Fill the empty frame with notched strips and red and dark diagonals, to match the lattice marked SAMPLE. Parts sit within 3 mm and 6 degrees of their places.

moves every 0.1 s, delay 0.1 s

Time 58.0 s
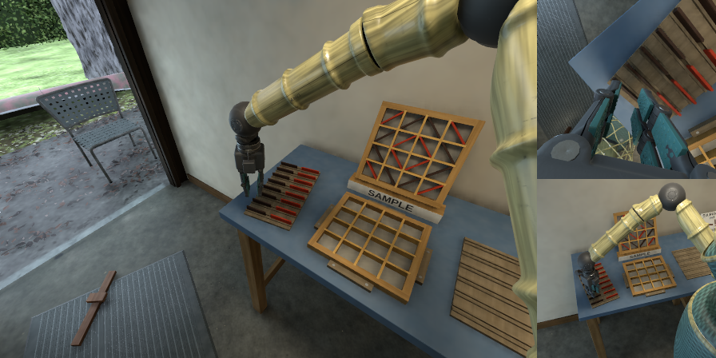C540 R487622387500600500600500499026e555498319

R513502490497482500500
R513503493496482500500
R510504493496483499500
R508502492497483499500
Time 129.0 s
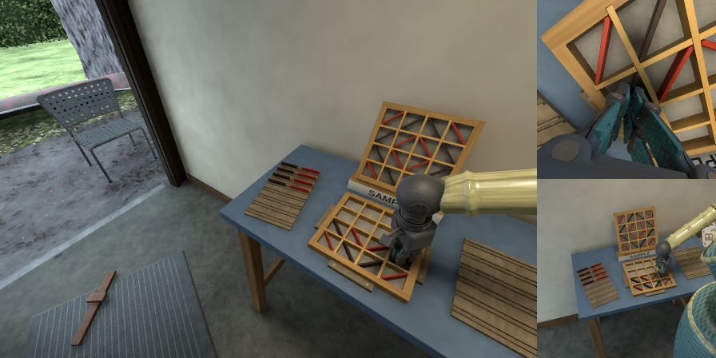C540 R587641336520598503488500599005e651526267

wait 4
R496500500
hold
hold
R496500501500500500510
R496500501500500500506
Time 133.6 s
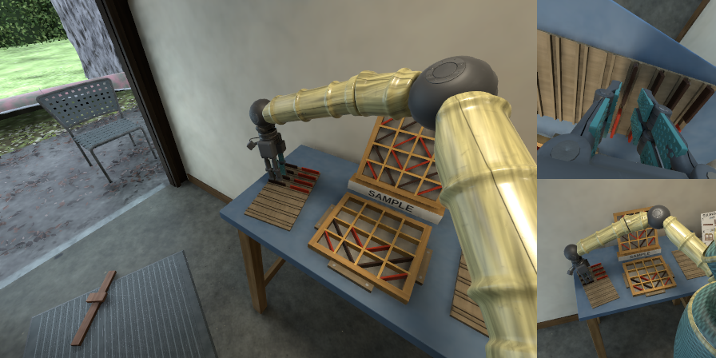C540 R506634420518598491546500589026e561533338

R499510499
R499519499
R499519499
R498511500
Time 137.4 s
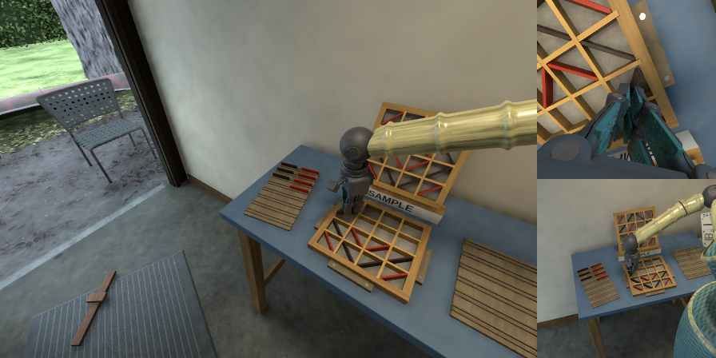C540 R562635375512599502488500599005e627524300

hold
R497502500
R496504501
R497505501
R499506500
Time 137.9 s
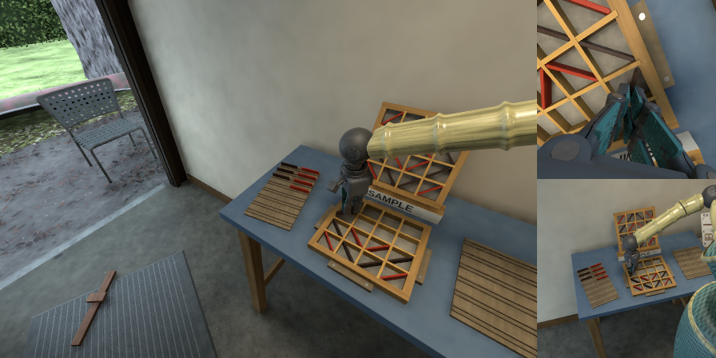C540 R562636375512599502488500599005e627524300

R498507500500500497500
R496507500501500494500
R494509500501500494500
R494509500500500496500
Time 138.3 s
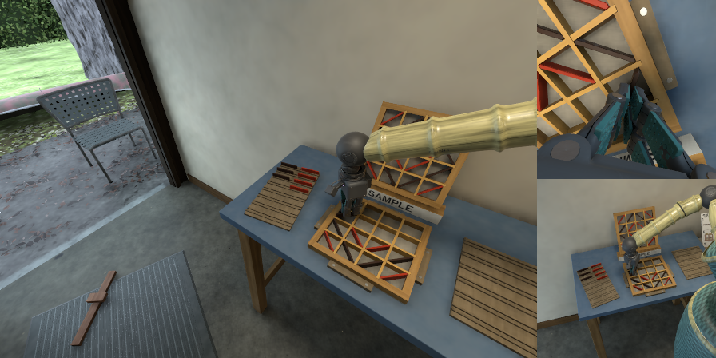C540 R562639375516599502488500599005e625524302

R496506500500500498500
hold
hold
hold
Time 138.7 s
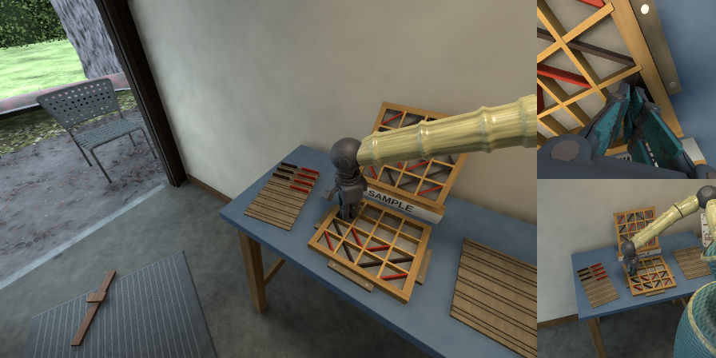C540 R561641375520598503488500599005e622524305

hold
R497500500500500500510
R497500500500500500506
hold
hold
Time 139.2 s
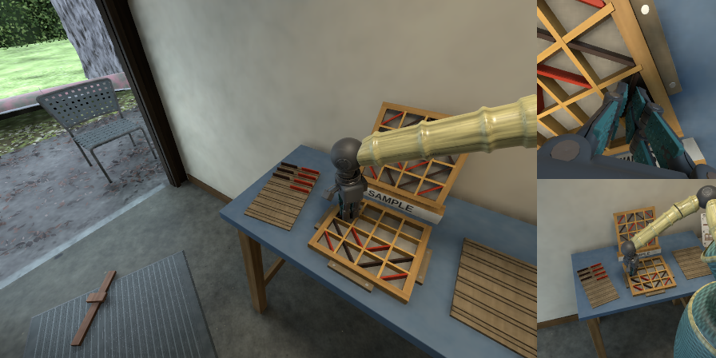C540 R561641375520598503488499599013e622524304

R496495500
R496486501499501500500
R489481507499504500500
R479483517500509500500
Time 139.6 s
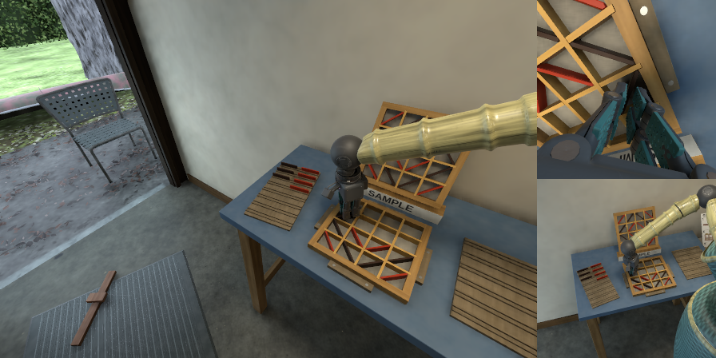C540 R561638375520598502488500599012e622522304

R469488526500513500514
R464494532500515500500
R463498534500517500500
R462499534500517500500
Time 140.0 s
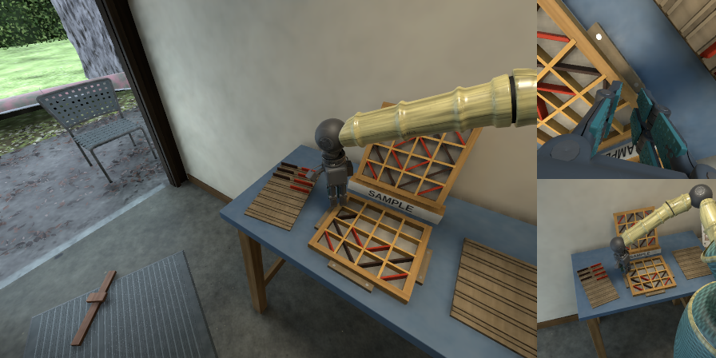C540 R549633387520598498509500600026e606521315

R463500533500516500500
R466501530500515500500
R469501527501514500500
R474501523501512500500
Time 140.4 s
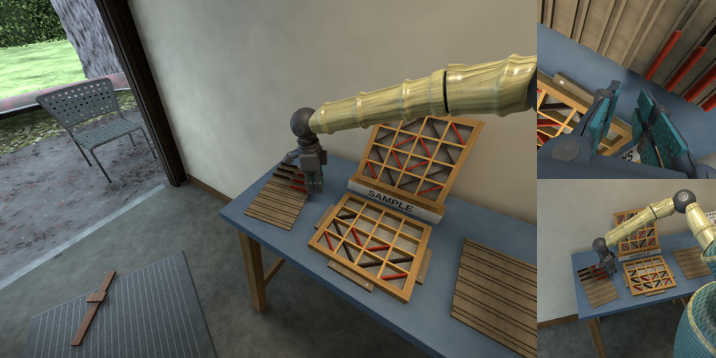C540 R535633402520598492533501594026e589524326

R479502518501509501500
R484503512500506501500
R490502507500504500500
R494501503
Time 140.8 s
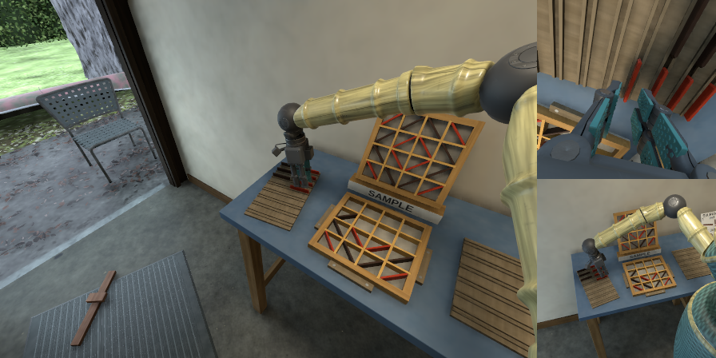C540 R527634409518598490545501589026e582527330

hold
hold
hold
hold
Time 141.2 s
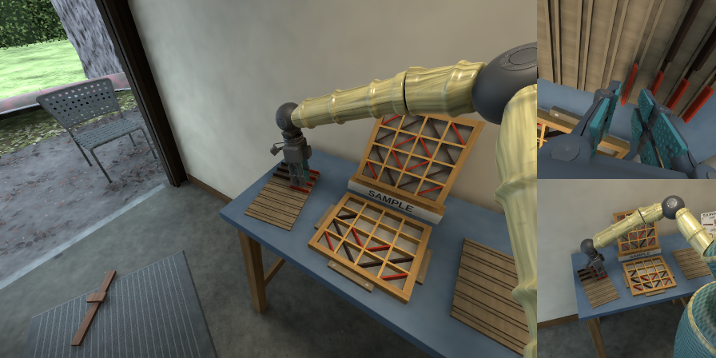C540 R527634409518598490546500589026e581527331

hold
R498500499
hold
R498500500
R498500500
hold
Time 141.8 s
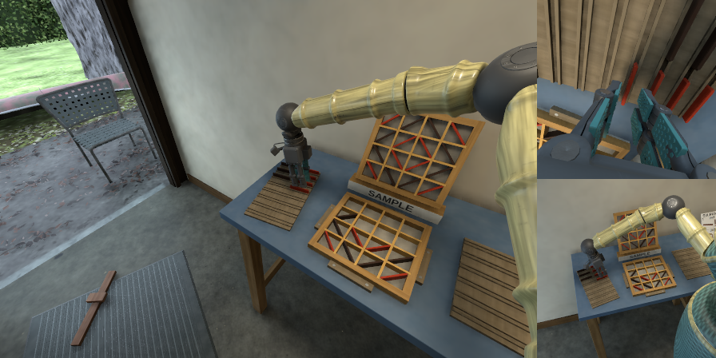C540 R527634409518598490546500589026e582527330

R498506499
R498516499
R498519499
R498514500
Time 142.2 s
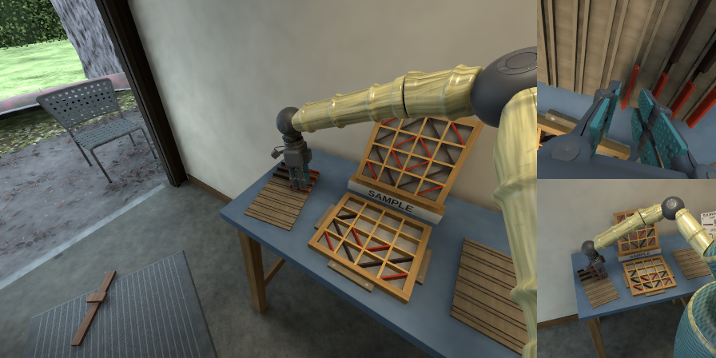C540 R527639409518598490546500589026e582530332

R498506500
hold
hold
R497500500500500500474
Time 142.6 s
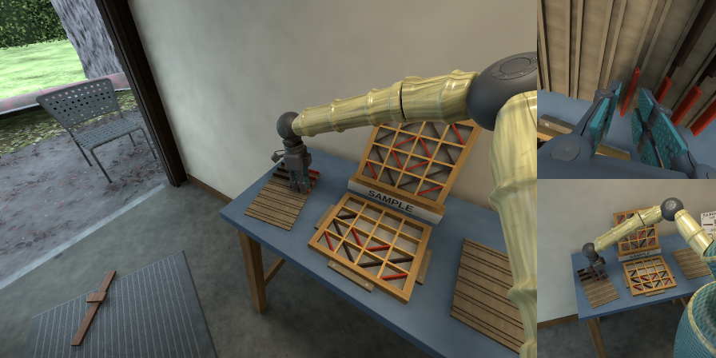C540 R527641409518598490546500589026e582531332

hold
hold
R498500500
R498499500
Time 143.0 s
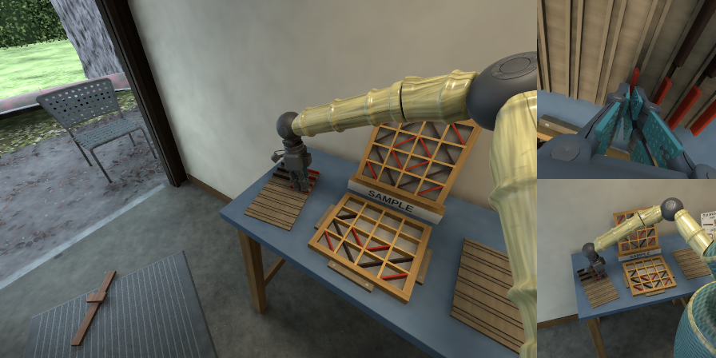C540 R527641409518598490546500589005e582531332

R498490500
R500481498
R511481487501495501500
R523487476501490501500
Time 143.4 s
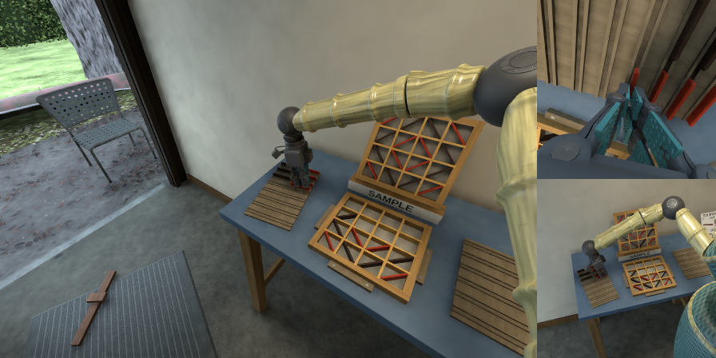C540 R530635407518598492543500590005e586526329

R532493469500488502500
R535497467500487502500
R535499466500486502500
R535500464499486501500
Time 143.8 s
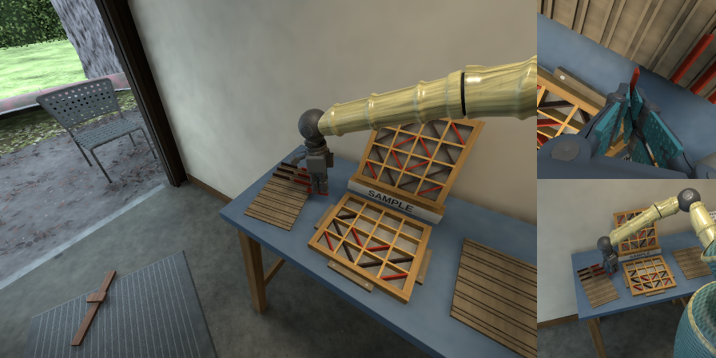C540 R545633392516599497524499597005e605522316

R536500465499487501500
R536501465499486502500
R534500467499486502500
R532501469499488501500
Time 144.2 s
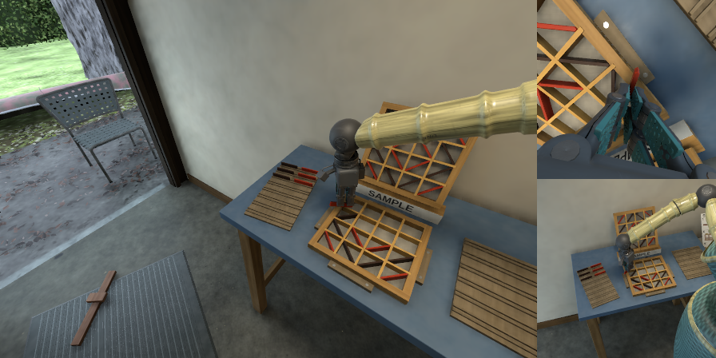C540 R562633377514599500503499600005e625522301

R527501473499490501500
R520502478499491501500
R514505484499493500500
R508506490500496500500
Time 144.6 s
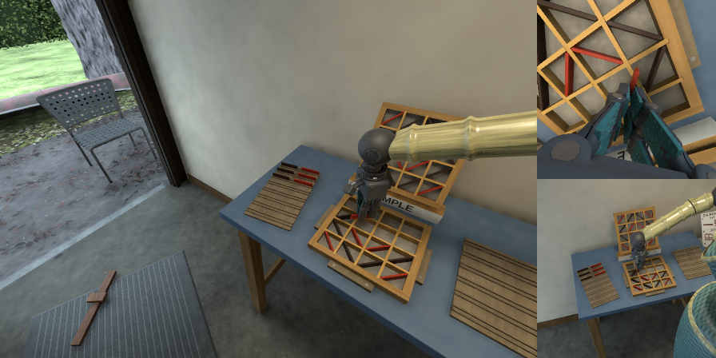C540 R573634367512599502489500599005e637524289

R502504496
hold
hold
hold
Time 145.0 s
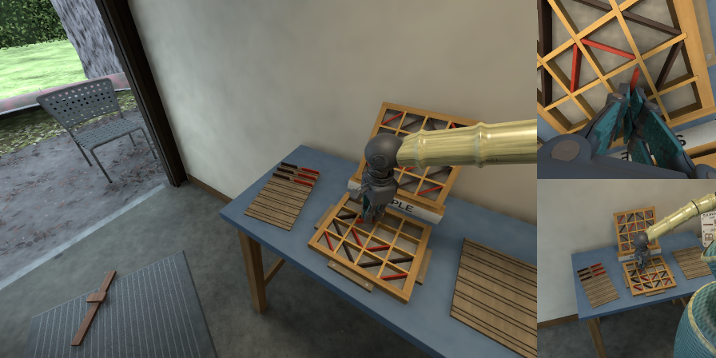C540 R574635366512599502488500599005e638525287

hold
hold
R495499501
hold
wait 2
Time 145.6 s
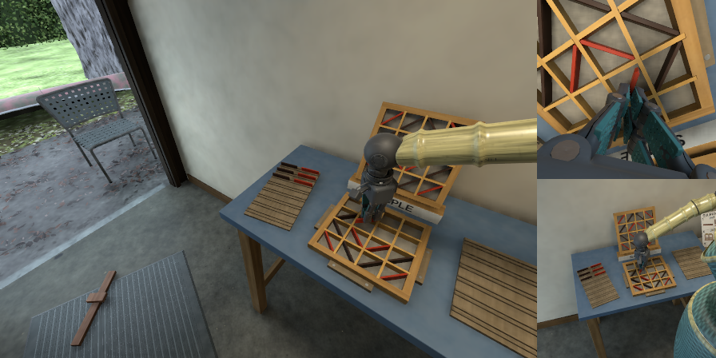C540 R574635366512599502488500599005e638525287

R495503500
R494505500
R496506500
R498505500
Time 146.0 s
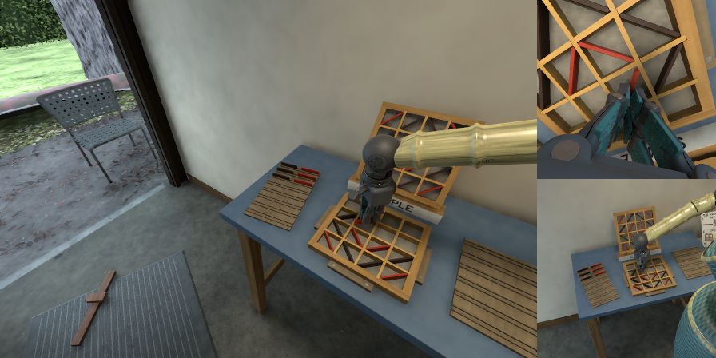C540 R573636366512599502488500599005e638525288

R497506500500500497500
R495507500500500494500
R494509500500500494500
R495509500501500495500
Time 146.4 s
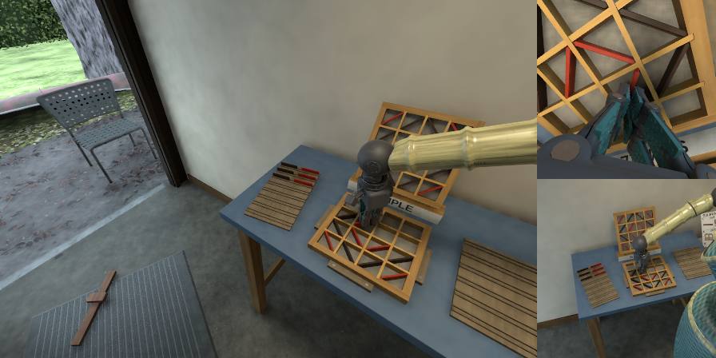C540 R573640366518598502488500599005e635525292

R496506500
hold
hold
R497500500499500500510
R497500500499500500506
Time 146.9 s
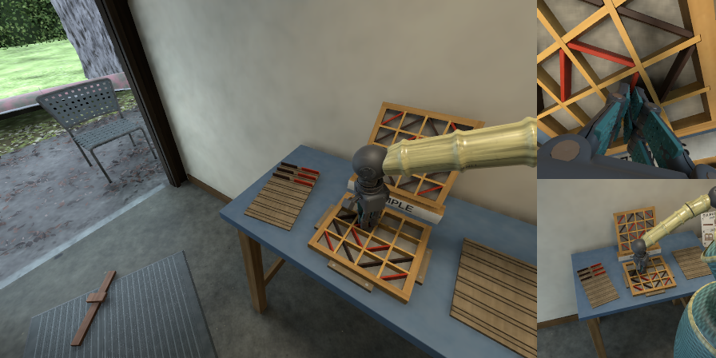C540 R573641366521598503488499599005e633524294

hold
hold
R496495500
R495485502500501500500
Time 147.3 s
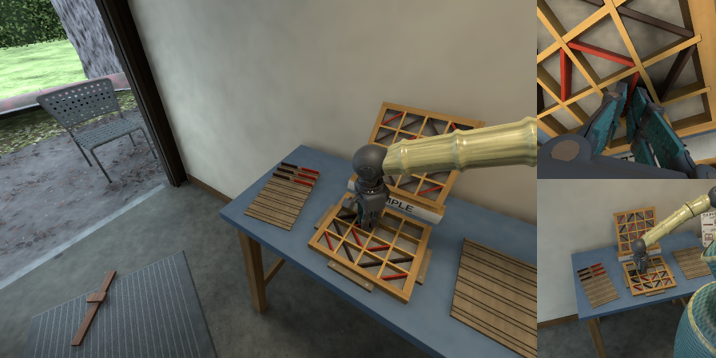C540 R573641366521598502488500599012e633524293

R488480510500504500500
R477482523500508500500
R469489534500511500514
R465495540500512500500
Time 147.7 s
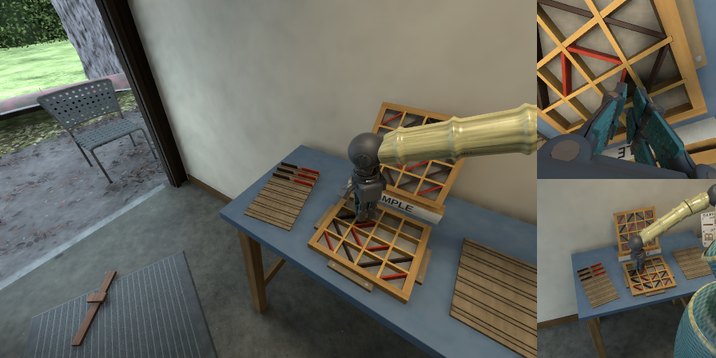C540 R568634373521598501496500600012e624520300

R464498541500513500500
R464500541500513500500
R463500541500513501500
R463500541501514501500
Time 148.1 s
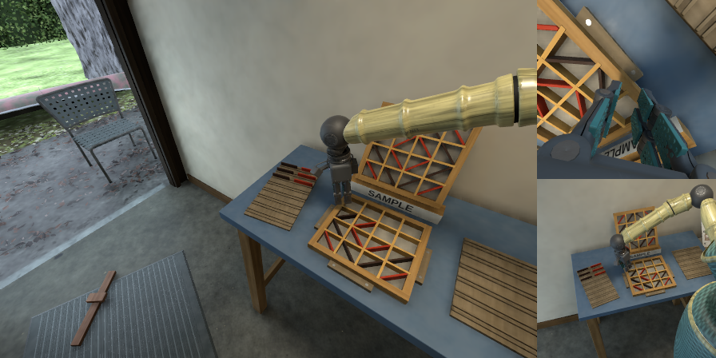C540 R555633388521598497514501599026e611521312

R465501540501513500500
R466500539501513500500
R468501535501512500500
R473502530501510500500
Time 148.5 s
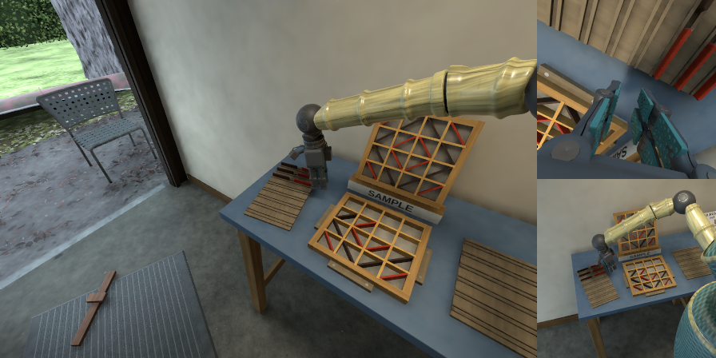C540 R539633408519598492536501593026e589526327

R480503523501507500500
R485503516501505501500
R490502509
R495501503500501500500
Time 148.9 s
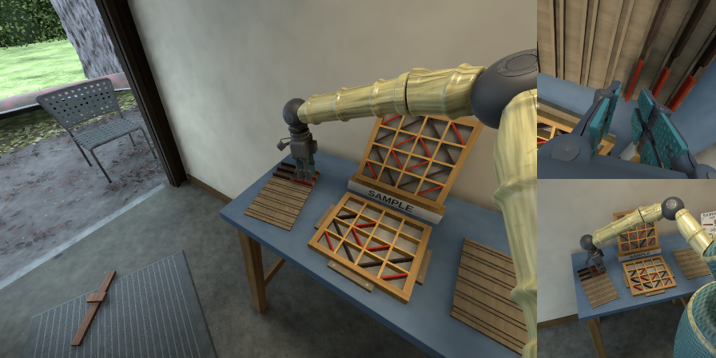C540 R532634417518598490545500589026e581530332

hold
hold
hold
hold
R499500499
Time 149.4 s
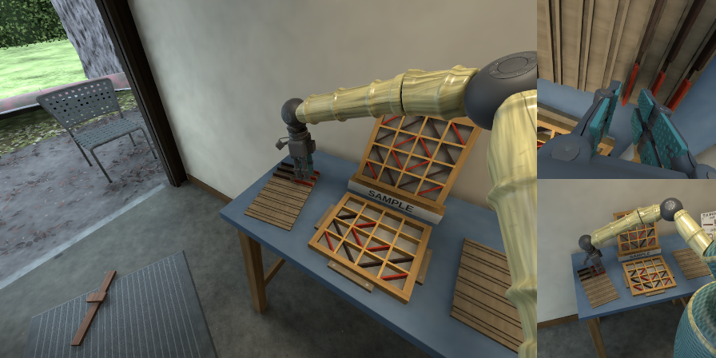C540 R531634418518598490546500589026e581531332

hold
hold
hold
R497510500
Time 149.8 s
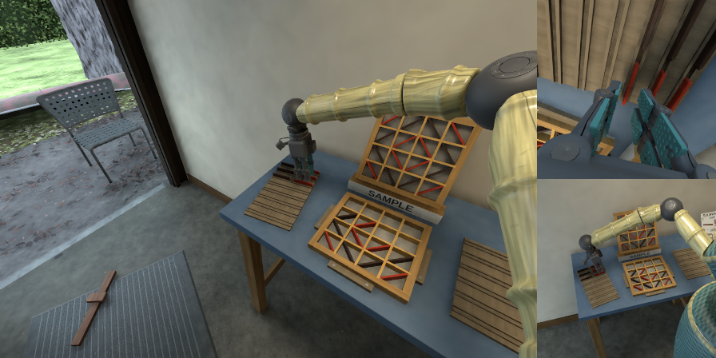C540 R532634418518598490546500589026e581530332

R497520500
R498519500
R498510500
R498503499501500500500
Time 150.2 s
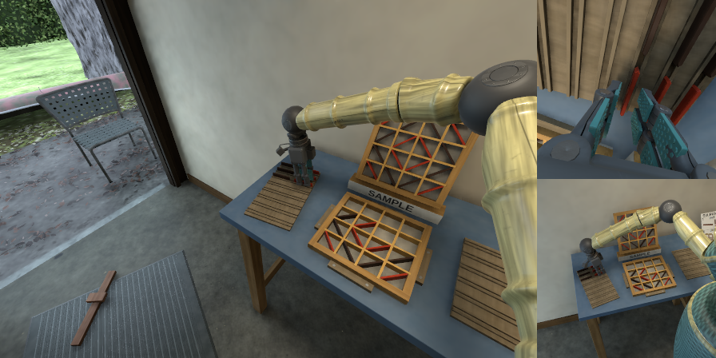C540 R532641418518598490546500589026e581534333

hold
R497500500
R497500501500500500474
hold
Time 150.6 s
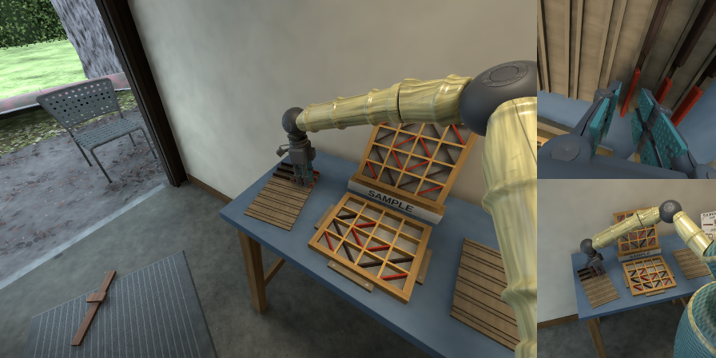C540 R532641418518598491546500589025e581534333

hold
hold
R498498499
R498489499
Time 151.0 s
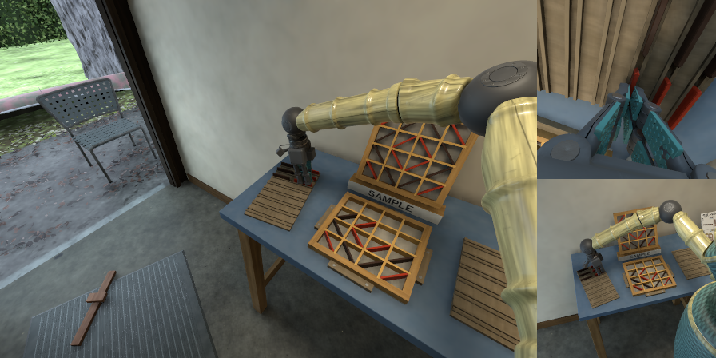C540 R532641418518598491546500589005e581534333

R500480496500502500500
R511481483500508501500
R523487469500514501500
R531493461500517501500
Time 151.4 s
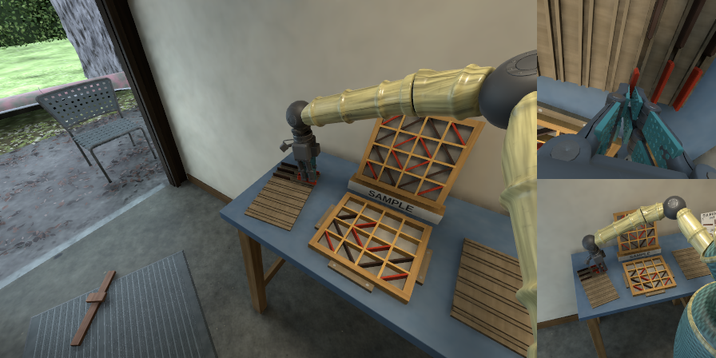C540 R536634413517598490553499585005e585529330

R533498458500518502500
R532500457500519502500
R532499457500519501500
R533500457500520501500
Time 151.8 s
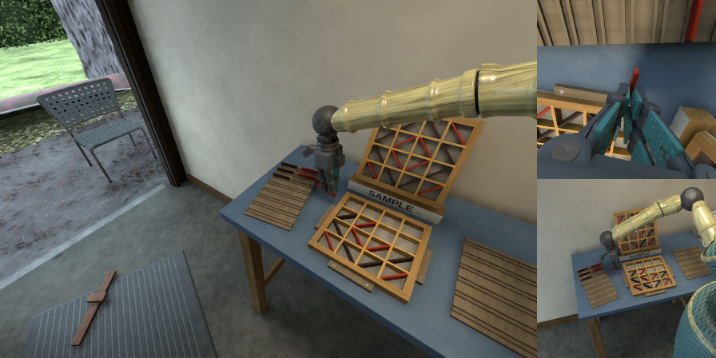C540 R553633392511599488576499565005e608520314

R533500457500520501500
R533500457500519501500
R533500457500519501500
R532500458501519500500
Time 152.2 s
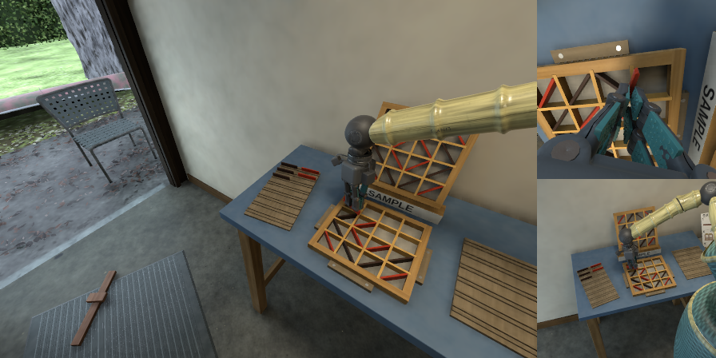C540 R568633373505599487592500540005e626517296

R530501460501518500500
R525502465500515500500
R521503472500513500500
R514505481500509499500
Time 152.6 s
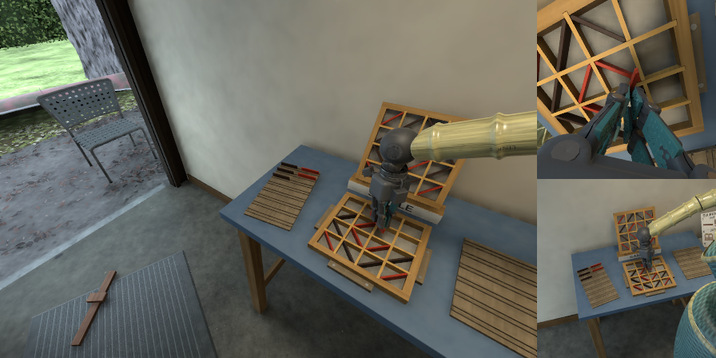C540 R581634358502599489599500517005e639517279

R508505487500506499500
R502504494
R498501499
hold
